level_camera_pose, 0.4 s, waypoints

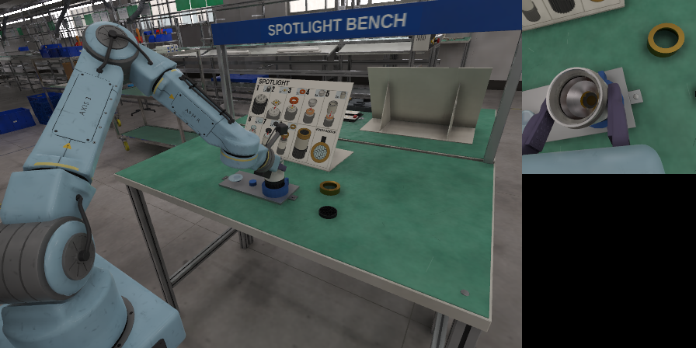R 27 360 732, 50 60 63, 78 1 -62, 58. Base. Camera 457, -4 46 89, 100 8 0
R507590433550560563578501438058 B500500500

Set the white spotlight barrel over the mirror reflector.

R507590433549560563579501438069
